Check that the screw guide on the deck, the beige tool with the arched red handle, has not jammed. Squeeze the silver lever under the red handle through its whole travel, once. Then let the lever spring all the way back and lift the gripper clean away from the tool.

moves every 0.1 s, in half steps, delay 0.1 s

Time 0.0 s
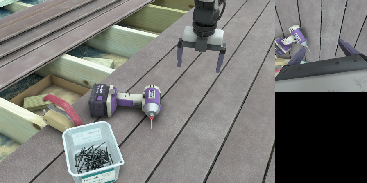C535 R545616445500600507596502471110e511501378

hold
R485498501501496504500
R463496502502490509500
R434494502503482515500
R410492500502476521500
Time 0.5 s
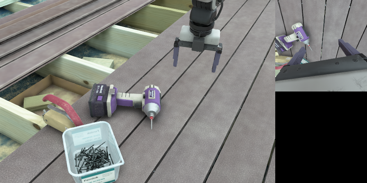C535 R540615445496600508597506476110e511501377

R398490500503474525500
R395488501503474525500
R397488504503472525500e513516476
R395488501503472525500e522526474
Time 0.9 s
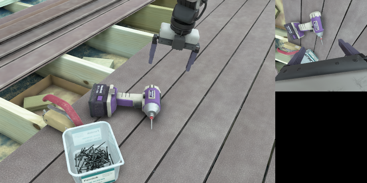C535 R518613445477597507597523494110e511500373

R398488500505472526500e518522485
R396488499504472528500e508512500
R398488500502472527500
R398488500503474525500
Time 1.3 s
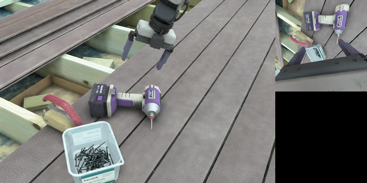C535 R496610445458591502590541515110e514504370

R398486500503474525500
R398486498505472526500
R400486500504472528500e517524524
R398486498502472527500e524530530
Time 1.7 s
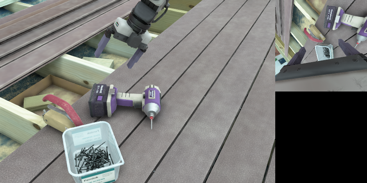C535 R474607445443582494576556533110e515506375

R400488496503474525500e515520542
R400486496503474525500e506508555
R406486499503474525500
R410488498503476523500
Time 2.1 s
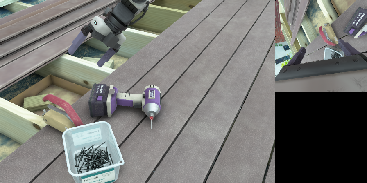C535 R453604444431570483557567548110e518510383

R424488500503480521500
R443490500503484515500
R465494500502490511500
R484498500
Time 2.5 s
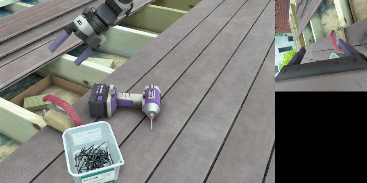C535 R438602443425560473539573556110e520509400

hold
hold
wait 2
R500498502
Re493508486
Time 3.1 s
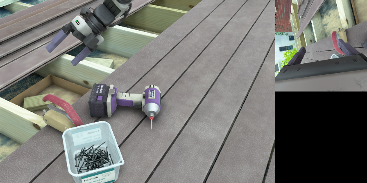C535 R438602444424560474538573556110e520510400

Re488514479
Re485518474
Re485516476
Re485520474
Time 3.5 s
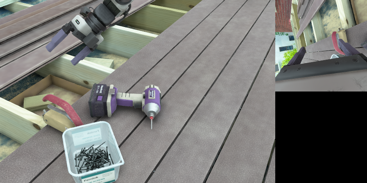C535 R438602444424560474538573556110e518512397

R500498500e486522472
Re486526472
Re485526474
Re485526476
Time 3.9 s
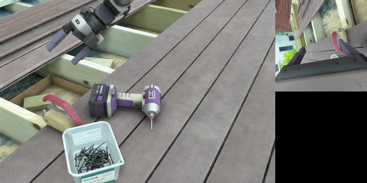C535 R438602444425560474539573556110e515517391

Re485526476
Re486528479
Re488526479
Re488526481
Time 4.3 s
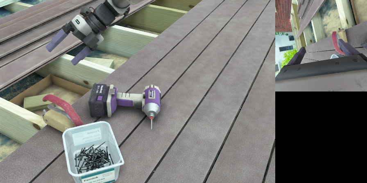C535 R438602444424560474539573556110e512522386

Re489524483
R498500500e490522488
Re492518490
R500502500e493516492
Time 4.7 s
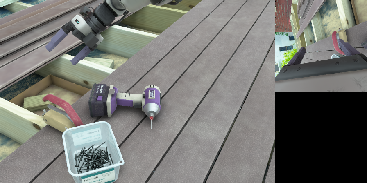C535 R438601444424560473538573556110e510527382

Re495512495
hold
R500502500
hold
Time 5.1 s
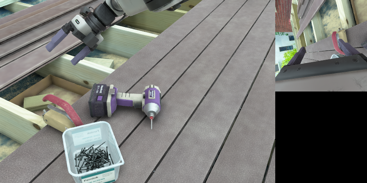C535 R438601444425560473538573556110e508530381

hold
hold
hold
R500504500e498508498
R500516500e498518498
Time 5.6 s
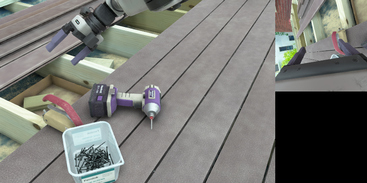C535 R438602444424560473538573556110e509530381

R500532500e500532498
R500544500e502542500
R500554500e503548503
R500552500e502546502
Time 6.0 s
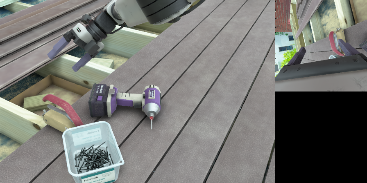C535 R438609444425560473538573556110e509536381

R500548500e500544502
R500544500e500544500
R500542500e500542498
R500542500e500542500
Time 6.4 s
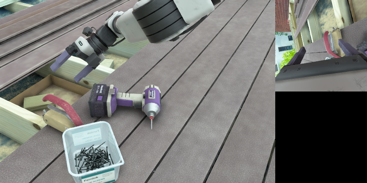C535 R438620444425560473538573556110e509546381

R500540500e498542498
R500530500e497538495
Re497522495
hold
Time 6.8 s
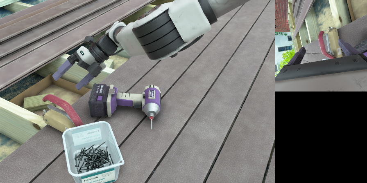C535 R438627444425560473538573556110e508555381

hold
hold
hold
R498510500495502503460
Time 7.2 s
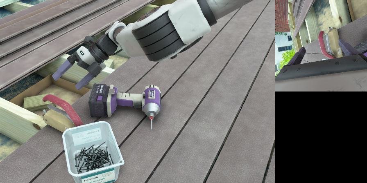C535 R438627444425560473538573556110e508555381

R495520497490504508460e513520513
R493532496487506513460e522536519
R491536494483506519500e527538526
R487538493479508520500e523530536
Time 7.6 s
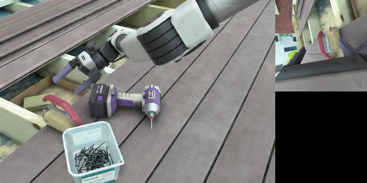C535 R436631443420552471535580549102e511559383

R483536492480508518475e520522539
R481530492482508516500
R481522492486506515500
R483514494489504512500
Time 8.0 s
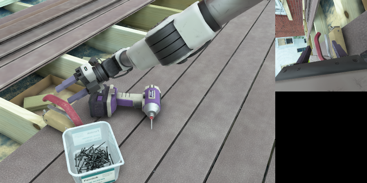C535 R433638441412537470526590536070e515564391

R488510497492502508500
R492504498
hold
hold
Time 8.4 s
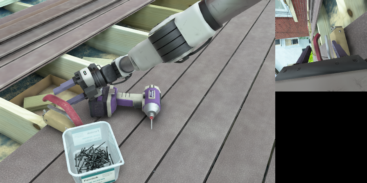C535 R431640441410531469521593531070e517565396

hold
R492502498
R484504497
R479506493
R477508493
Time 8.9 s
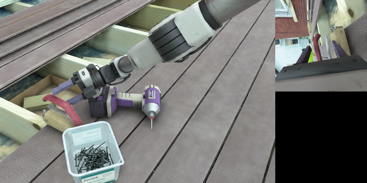C535 R429640440410531469521593531070e517565397

R477508493
R477510493500502500500
R475510490
R477508493
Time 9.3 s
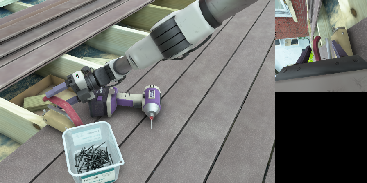C535 R424642439410531469521593531070e518565401

R481506494
R487504495500500500494
R493504496504498501500
R498504500510496502489
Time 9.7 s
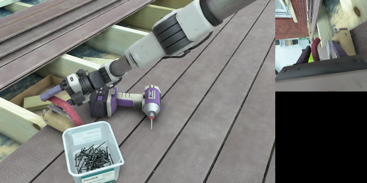C535 R420643437410531470521593531070e520566405

R502506498512496503500
R502504498509496504481
R502504498506498501500
R502508498506500499490
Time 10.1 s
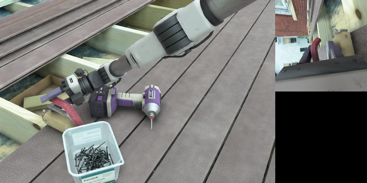C535 R419643437410531469519591537055e520566406

R504506501509500498490
R502508498511500496490
R504506501513500495490
R502506498514500493490
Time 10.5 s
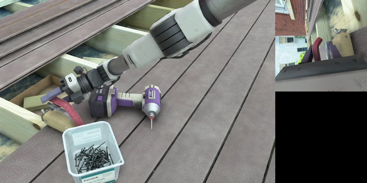C535 R419642437411537472522588543047e517564399

R504504501514500493490
R502504500514500493490
R500504500514500493490
R498502500512500494490
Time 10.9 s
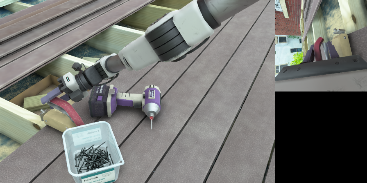C535 R420642437414544475527582551040e514563392

R498504500507500497490
R498504500502500500490
R498504500500500502490
R498504500500500502490
R498504500500500502510
R498506500497500503500
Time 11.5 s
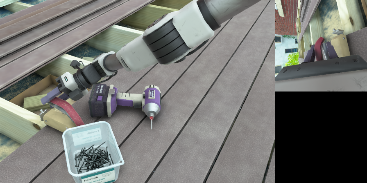C535 R420642437415548477530579554037e514563390

R498506500495500505509
R498508500490500508500
R497508497488500510509
R502502500488500510500
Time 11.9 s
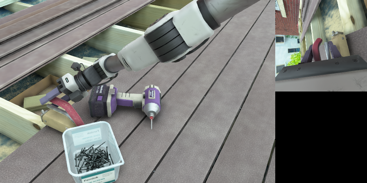C535 R420643437413543475526583550049e515564395

R500504500485500511513
R500506498485498511500
R502504500488500510507
R500502500490500506500
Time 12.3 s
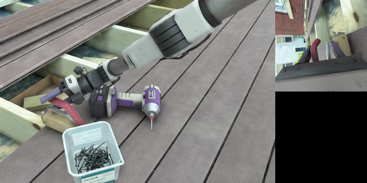C535 R420644437411535471521588543069e518565401

R500502500491500504500
R498500500490502500500
R498500500488504497500
R497500497490504498500
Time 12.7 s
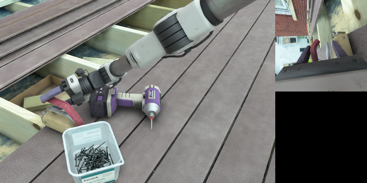C535 R420643437410531470520591536069e520566406

R498498498490502498500
R502496498
R509494504
R519494508
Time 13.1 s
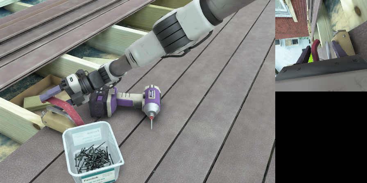C535 R420643437410531469521593531070e520566406

R526490510
R536486512
R544484516500500498500e491500459
R546480516505500495500
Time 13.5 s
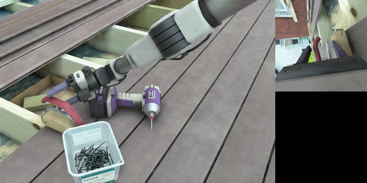C535 R426641439410531469521593531070e517565400

R544474514510498492520
R540458513513496489500e486490446
R538446513513494487540e490492444
R532434511516494485500
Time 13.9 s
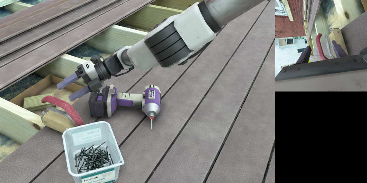C535 R436634442413540471527588538070e515564389

R528432510516494485500
R525432510516494485500e495492460
R521438509515494487500e499496467
R515448505513496489500e497494477
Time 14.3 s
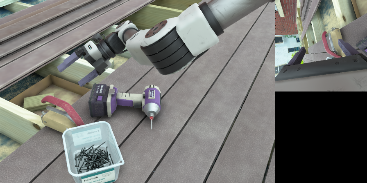C535 R442620445419552472535580549110e513561379

R511460505508496492500e497492485
R505478503
hold
R500500500500500500500
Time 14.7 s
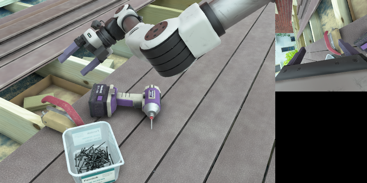C535 R444613445423557474537575554110e512560375

hold
hold
hold
hold
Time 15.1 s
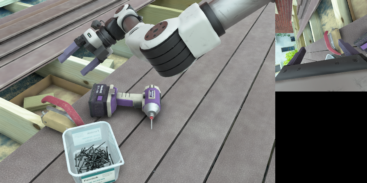C535 R444613445423558474538575554110e512560375

hold
hold
hold
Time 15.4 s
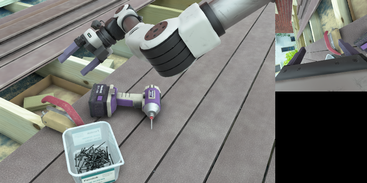C535 R444613445423558474538575554110e512560375

hold
hold
hold
hold
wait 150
done
